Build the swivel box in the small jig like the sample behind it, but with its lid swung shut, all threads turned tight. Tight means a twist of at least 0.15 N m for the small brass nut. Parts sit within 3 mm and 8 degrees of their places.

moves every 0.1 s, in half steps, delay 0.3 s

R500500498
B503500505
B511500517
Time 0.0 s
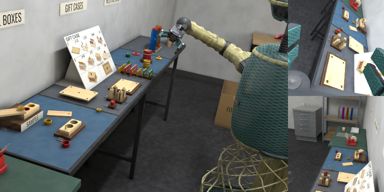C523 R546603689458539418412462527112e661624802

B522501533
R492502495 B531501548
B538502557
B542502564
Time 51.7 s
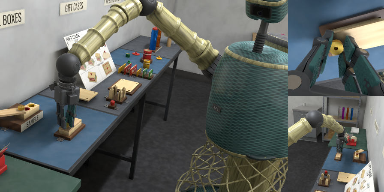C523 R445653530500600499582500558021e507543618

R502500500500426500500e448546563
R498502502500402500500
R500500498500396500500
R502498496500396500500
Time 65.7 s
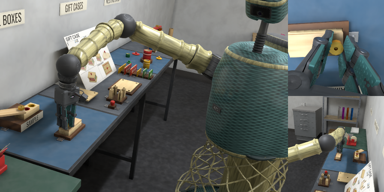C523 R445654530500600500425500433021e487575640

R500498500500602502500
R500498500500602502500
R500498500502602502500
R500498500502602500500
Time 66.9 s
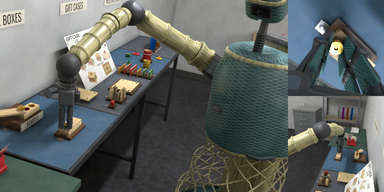C523 R445654530500600500504500600021e495557632

R500498500502558502500
R500498500500548500500
R498498500500546500500
R498498500500548502500e518478480
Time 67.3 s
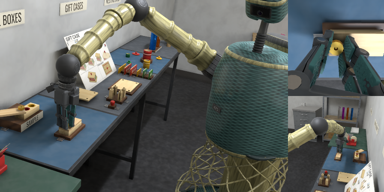C523 R445654530500600500564500577021e499551627

R500498500500548502500
R500500500502546502500
R500500500502546500500
R498498500500548500500
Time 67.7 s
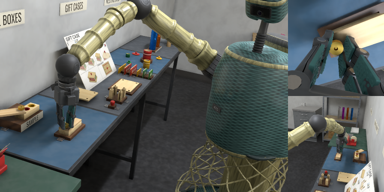C523 R445654530500600500588500548021e502548624

R500498500500546502500
R500498500500536502500
R500500500500488500500
hold
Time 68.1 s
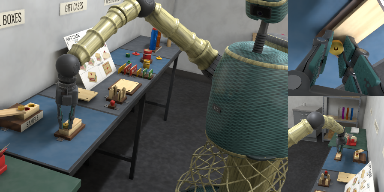C523 R445654530500600500599500515021e505545620

hold
R500500500500498500500
hold
R500500500500498500523
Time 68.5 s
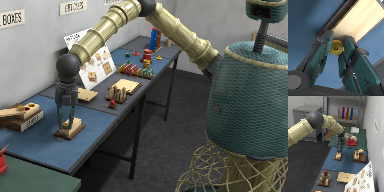C523 R445654530500600500599500516021e505545621

hold
R502498500500500500500
hold
R500490500
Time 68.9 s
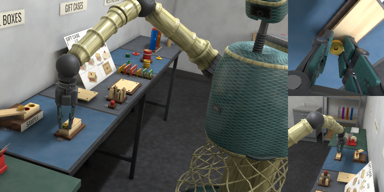C523 R445654530500600500599500517026e504545621

R500470502
R501452508497496508536
R504446516488486523500
R510450523481478534500
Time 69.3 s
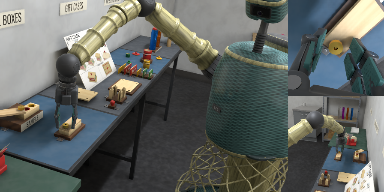C523 R445652530501600500599499517044e505544622

R512454525480476540500
R510456523480478538500
R510458523481478536500
R510464521483480531500
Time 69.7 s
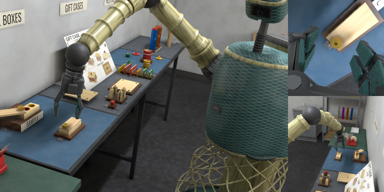C523 R446643533486599491595516525078e511534631

R509474515488486523500
R505484509493492513500
R502494502497496506500
R500498502
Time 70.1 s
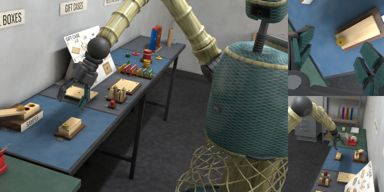C523 R448634538462589473581546536080e523519641

hold
hold
hold
hold
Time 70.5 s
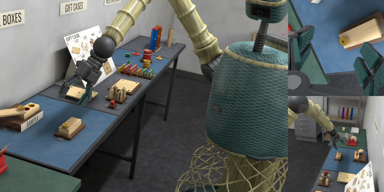C523 R448632539458585468577552537080e527516642

hold
hold
hold
hold
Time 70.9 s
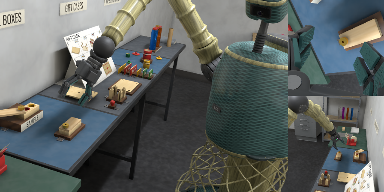C523 R448632539458585468577552537080e527516642

hold
hold
hold
hold
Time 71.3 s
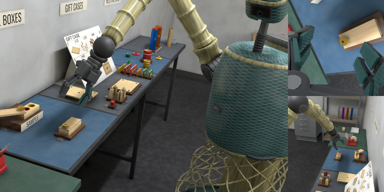C523 R448632539458585468577552537080e527516642

done
